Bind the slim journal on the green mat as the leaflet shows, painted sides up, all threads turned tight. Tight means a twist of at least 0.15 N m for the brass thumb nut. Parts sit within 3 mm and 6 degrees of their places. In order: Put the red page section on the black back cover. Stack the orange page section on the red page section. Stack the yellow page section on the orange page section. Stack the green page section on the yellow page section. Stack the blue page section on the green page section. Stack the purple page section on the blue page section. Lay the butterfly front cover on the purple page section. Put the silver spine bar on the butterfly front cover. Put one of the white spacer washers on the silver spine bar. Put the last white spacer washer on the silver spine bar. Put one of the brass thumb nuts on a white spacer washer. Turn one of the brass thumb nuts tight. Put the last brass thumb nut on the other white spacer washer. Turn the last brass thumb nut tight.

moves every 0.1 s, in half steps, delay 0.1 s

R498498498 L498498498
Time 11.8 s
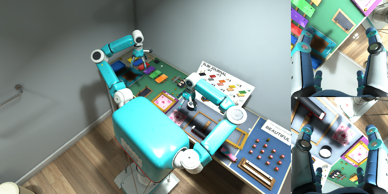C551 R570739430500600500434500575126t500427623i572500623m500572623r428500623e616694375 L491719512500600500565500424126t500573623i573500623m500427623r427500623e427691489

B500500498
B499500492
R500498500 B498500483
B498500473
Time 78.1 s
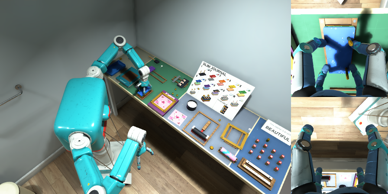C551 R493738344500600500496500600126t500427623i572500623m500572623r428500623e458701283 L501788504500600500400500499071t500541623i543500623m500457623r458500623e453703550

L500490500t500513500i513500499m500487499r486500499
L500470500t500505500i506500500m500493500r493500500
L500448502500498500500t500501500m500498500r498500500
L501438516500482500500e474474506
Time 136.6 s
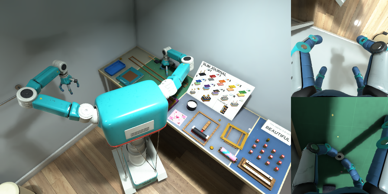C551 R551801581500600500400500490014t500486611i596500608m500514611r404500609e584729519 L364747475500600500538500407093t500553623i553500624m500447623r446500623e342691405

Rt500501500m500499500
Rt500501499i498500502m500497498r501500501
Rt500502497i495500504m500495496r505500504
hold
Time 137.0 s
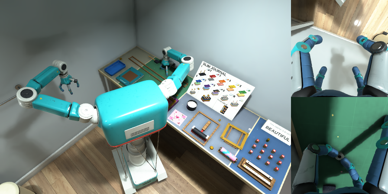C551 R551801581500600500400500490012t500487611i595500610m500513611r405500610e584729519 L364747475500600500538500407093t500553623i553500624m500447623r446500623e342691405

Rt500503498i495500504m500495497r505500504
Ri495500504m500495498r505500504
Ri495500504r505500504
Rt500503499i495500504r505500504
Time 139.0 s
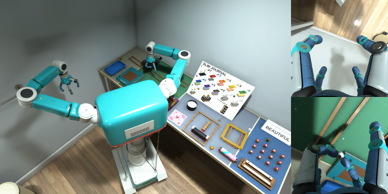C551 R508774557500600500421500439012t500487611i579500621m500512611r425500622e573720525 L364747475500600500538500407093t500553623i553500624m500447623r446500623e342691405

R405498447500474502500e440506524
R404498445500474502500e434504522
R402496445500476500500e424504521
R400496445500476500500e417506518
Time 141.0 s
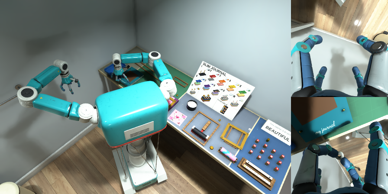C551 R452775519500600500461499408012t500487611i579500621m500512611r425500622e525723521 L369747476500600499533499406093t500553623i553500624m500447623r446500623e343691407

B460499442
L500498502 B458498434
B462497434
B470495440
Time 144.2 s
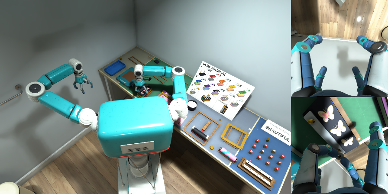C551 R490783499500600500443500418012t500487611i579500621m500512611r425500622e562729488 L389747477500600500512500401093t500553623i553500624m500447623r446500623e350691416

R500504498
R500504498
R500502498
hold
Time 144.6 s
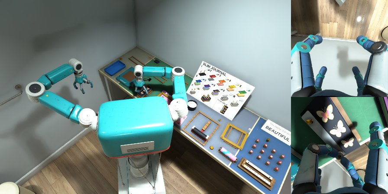C551 R490784499500600500443500418012t500487611i579500621m500512611r425500622e562729488 L389747477500600500512500401093t500553623i553500624m500447623r446500623e350691416

hold
hold
R502500500
R502504500
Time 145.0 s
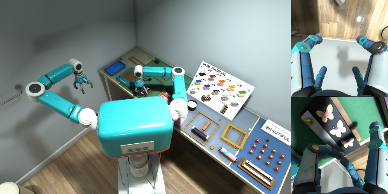C551 R490785499500600500443500418012t500487611i579500621m500512611r425500622e562730488 L389747477500600500512500401093t500553623i553500624m500447623r446500623e350691416

R502506500
R502504500
R500502498
R498500496
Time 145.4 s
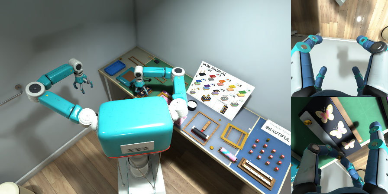C551 R490786499500600500443500418012t500487611i579500621m500512611r425500622e562730487 L389747477500600500512500401093t500553623i553500624m500447623r446500623e350691416

R500500496
R504500498
R502500500
R500500502
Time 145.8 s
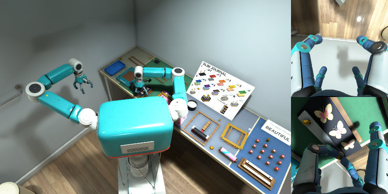C551 R490786499500600500443500418012t500487611i579500621m500512611r425500622e562731487 L389747477500600500512500401093t500553623i553500624m500447623r446500623e350691416

R500500498
R499500494
R502498498
R502498502
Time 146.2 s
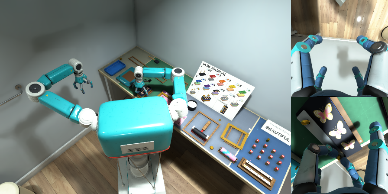C551 R490787499500600500443500418012t500487611i579500621m500512611r425500622e562731487 L389747477500600500512500401093t500553623i553500624m500447623r446500623e350691416

R502500500
R500500498
hold
R500500498
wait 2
R500498498t500503498m500495497
Rt500500501m500499500
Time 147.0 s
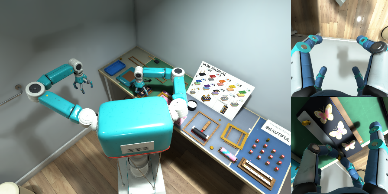C551 R490787499500600500443500418012t500487611i579500621m500512611r425500622e562731487 L389747477500600500512500401093t500553623i553500624m500447623r446500623e350691416

R500496498t500498500m500502500
Rt500497500m500503500
R500494498t500495500i501500499m500505500r499500499
R500490498t500494500i509500494m500507500r490500495
R500468498t500495500i513500492r488500494
R506446497r485500491
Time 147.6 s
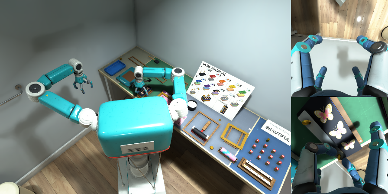C551 R490786499500600500443500418023t500481611i583500618m500518611r420500619e562729488 L389747477500600500512500401093t500553623i553500624m500447623r446500623e350691416

R530440495500504502500i509500493r490500493
R559448490500508500500i506500495r491500493
R585468486500510500500e579476485
R599488485500512500500r496500497
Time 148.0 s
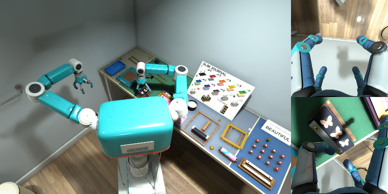C551 R499775498500600500440500420028t500479611i594500610m500520611r407500611e573724486 L390747477500600500512500401093t500553623i553500624m500447623r446500623e350691416

R605498484500514500500i501500499
R605498484500514500500
R605498484500512500500
R605498484500512500500
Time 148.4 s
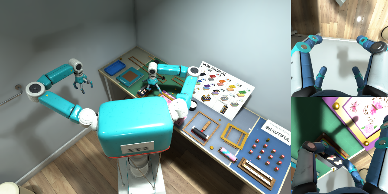C551 R521774495499600500432500427028t500479611i596500609m500520611r404500608e595722477 L390747477500600500512500401093t500553623i553500624m500447623r446500623e350691416

R605498484500512498500
R599498485500512498500
R583498486500510500500
R559498490500508500500
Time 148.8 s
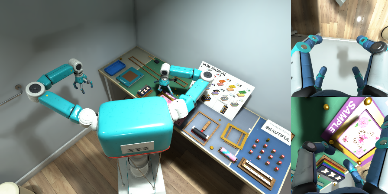C551 R543774492500600501426500433028t500479611i596500609m500520611r404500609e612719463 L390747477500600500512500401093t500553623i553500624m500447623r446500623e350691416

R532498495
hold
hold
hold
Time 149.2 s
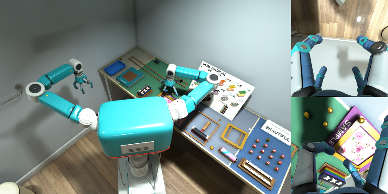C551 R549774491500600500424500435028t500479611i596500609m500520611r404500609e615718459 L389747477500600500512500401093t500553623i553500624m500447623r446500623e350691416

B500500499
B500500490
B500500474
R502496498 L502496500 B500500455
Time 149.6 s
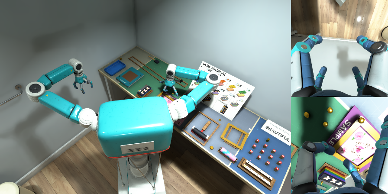C551 R550774490500600500423500436028t500479611i596500609m500520611r404500609e616718456 L391747479500600500511500401093t500553623i553500624m500447623r446500623e350691420

R504498496 L504496500 B500498443
B500497439
B500495441
R500496500 B500493449
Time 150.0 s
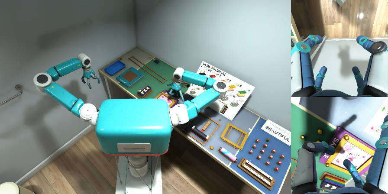C551 R565774478500600501413500450028t500479611i596500609m500520611r404500609e625718432 L406747493500600500494500400093t500553623i553500624m500447623r446500623e356691443

B500491465
B500490483
R496498500 L496498498
hold
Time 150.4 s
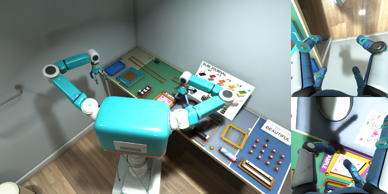C551 R572774472500600500409500458028t500479611i596500609m500520611r404500609e627718423 L415747501500600499485500401093t500553623i553500624m500447623r446500623e360691452

hold
hold
hold
L500498498
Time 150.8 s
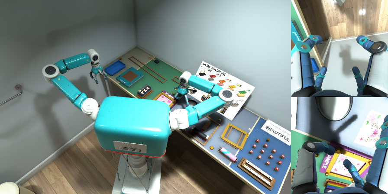C551 R572774472500600500409500458028t500479611i596500609m500520611r404500609e626718424 L414747501500600500485500401093t500553623i553500624m500447623r446500623e359691452

hold
hold
R525498488500504500500 B500500500
R554498473500510500500
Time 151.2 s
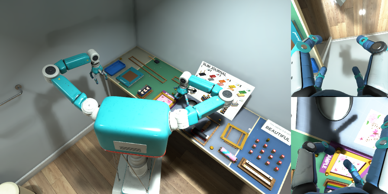C551 R572774471500600501409500458028t500479611i596500609m500520611r404500609e627717422 L414747501500600500485500401093t500553623i553500624m500447623r446500623e359691453

R581496460500514500500
R594496451500516500500
R599496447500518500500
R599496447500518500500
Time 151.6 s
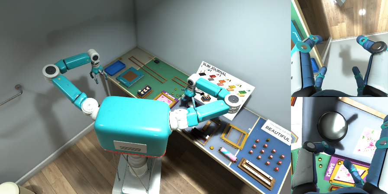C551 R590774463500600500405500468028t500479611i596500609m500520611r404500609e632710401 L414747501500600500485500401093t500553623i553500624m500447623r446500623e359691453

R597496445500518500500
R593498439500516500500
R590498433500516500500
R588496430498518500500
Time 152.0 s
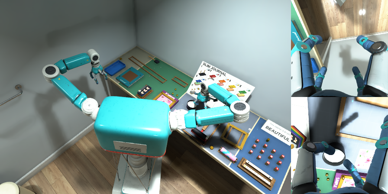C551 R611774450500600501402500481028t500479611i596500609m500520611r404500609e628698380 L414747501500600500485500401093t500553623i553500624m500447623r446500623e359691452

R588496430498518498500
R588498430500518498500e471468444
R588498430500518500500
R586498430500518500500
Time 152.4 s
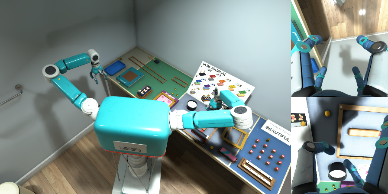C551 R630774435500600500400500494028t500479611i596500609m500520611r404500609e621690368 L414747501500600500485500401093t500553623i553500624m500447623r446500623e359691452

R586498430500518500500
R586498430500516500500
R588498430500516500500
R590498433500518500500
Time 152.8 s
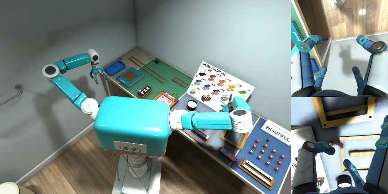C551 R649774420500600500400499507028t500479611i596500609m500520611r404500609e618687363 L414747501500600500485500401093t500553623i553500624m500447623r446500623e359691452

R593498445500518500500
R599502459500518500500
R603506484500516498500
R605510508500514498500
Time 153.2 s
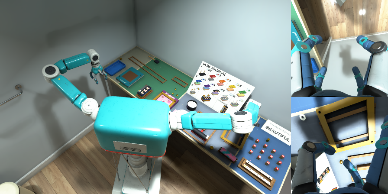C551 R670775409499600501402499521028t500479611i596500609m500520611r404500609e622692367 L414747501500600500485500401093t500553623i553500624m500447623r446500623e359691452

R603514529498512500500
R598518539498510500500
R574520539500508498500
R549520532500506498500
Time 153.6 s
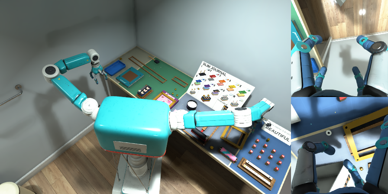C551 R691779416499600500404499528028t500479611i596500609m500520611r404500609e631706385 L414747501500600500485500401093t500553623i553500624m500447623r446500623e359691452

R526510516500504498500
hold
R502496498
hold
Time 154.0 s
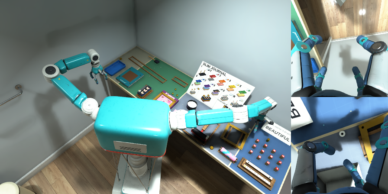C551 R696781419500600500405500531028t500479611i596500609m500520611r404500609e632710389 L414747501500600500485500401093t500553623i553500624m500447623r446500623e359691452

R500502498
R501518490
R502536480
R504552474
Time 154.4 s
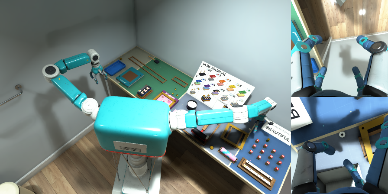C551 R696784418500600500405500531028t500479611i596500609m500520611r404500609e632711389 L414747501500600500485500401093t500553623i553500624m500447623r446500623e359691452

R504560474
R502554482
R501544490
R500530498
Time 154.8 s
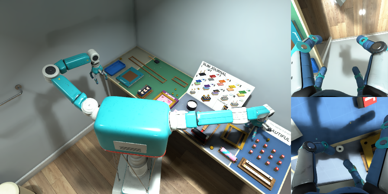C551 R696796413500600500405500531028t500479611i596500609m500520611r404500609e633716390 L414747501500600500485500401093t500553623i553500624m500447623r446500623e359691452

R500520500
R500508500
hold
hold
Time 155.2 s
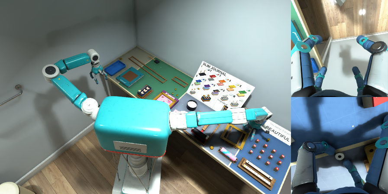C551 R696800413500600500405500531028t500479611i596500609m500520611r404500609e634718391 L414747501500600500485500401093t500553623i553500624m500447623r446500623e359691452

hold
R498498500
R498500500502500500500
hold
R500500498t500504500m500496500
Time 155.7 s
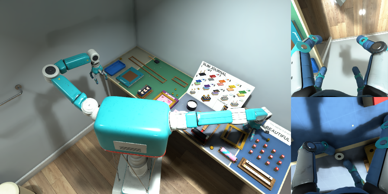C551 R696801414500600500405500531028t500479611i596500609m500520611r404500609e634718391 L414747501500600500485500401093t500553623i553500624m500447623r446500623e359691452

Rt500505500m500495500
hold
R500502500t500504500m500495500
Rt500504500m500495500
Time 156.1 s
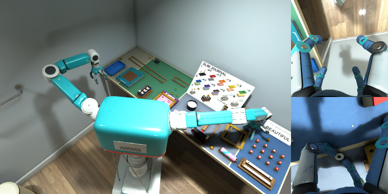C551 R696801413500600500405500531018t500484611i596500609m500516611r404500609e634718391 L414747501500600500485500401093t500553623i553500624m500447623r446500623e359691452

hold
hold
R500500500t500500499i499500501m500497498
Rt500502498i495500504m500495497r503500503
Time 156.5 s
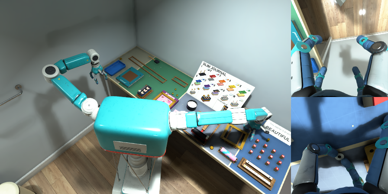C551 R696801414500600500405500531014t500486611i596500609m500513611r404500609e634718391 L414747501500600500485500401093t500553623i553500624m500447623r446500623e359691452

Rr506500505
Rt500503499i495500504
Ri495500504r505500504
Ri495500504r505500504
